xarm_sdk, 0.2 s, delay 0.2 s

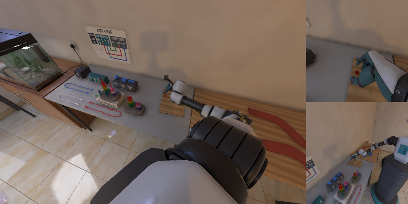R 447 -515 121, 46 24 -86, 45 -89 0, 26, tips 15 18 124, 15 75 125, 6 43 74, -10 40 66, -21 39 59. Base. Head -40 51. Camera 53 -55 705, 48 -40 -78, -64 -77 0
arm.set_servo_cartesian([446.9, -515.5, 120.6, -179.8, -31.2, 26.6])
arm.set_gripper_position(230)
arm.move_thumb(15.3, 18.2, 124.1)
arm.move_index(15.3, 75.2, 125.1)
arm.move_middle(6.4, 43.2, 74.0)
arm.move_ring(-9.7, 39.9, 66.1)
arm.move_little(-21.0, 39.5, 59.3)
base.move(0.0, 0.0, 0.0)
head.move(-39.6, 50.6)

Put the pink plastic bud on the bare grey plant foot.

arm.set_servo_cartesian([412.7, -611.3, 92.6, -179.9, -31.5, 18.7])
arm.set_gripper_position(229)
arm.move_thumb(15.5, 18.3, 124.1)
arm.move_index(15.4, 75.2, 125.0)
arm.move_middle(6.4, 43.2, 73.5)
arm.move_ring(-9.7, 39.8, 65.7)
arm.move_little(-21.3, 39.4, 59.0)
